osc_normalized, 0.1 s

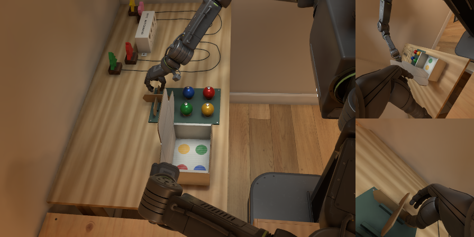R 622 -203 70, 8 1 -100, 100 1 8, 22, tips 12 22 105, 20 57 106, 5 57 105, -9 34 56, -18 33 50. L 491 300 259, 33 -6 -94, 16 99 0, 61, tips 13 11 103, 13 -89 104, 5 -37 63, -9 -34 56, -18 -33 50. Base. Camera 344 646 983, 15 -61 -78, -99 -12 -10

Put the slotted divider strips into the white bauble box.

[0.000, 0.001, -0.042, 0.000, 0.000, 0.000, 0.62, 0.000, 0.037, 0.000, 0.000, -0.043, 0.000, 0.000, -0.033, 0.000, 0.000, 0.000, 0.000, 0.000, 0.000, 0.000, 0.000, 0.000, 0.000, 0.000, 0.000, 0.000, -0.50, 0.000, 0.000, 0.000, 0.000, 0.000, 0.000, 0.000, 0.000, 0.000, 0.000, 0.000, 0.000, 0.000, 0.000, 0.000, 0.000, 0.000, 0.000]
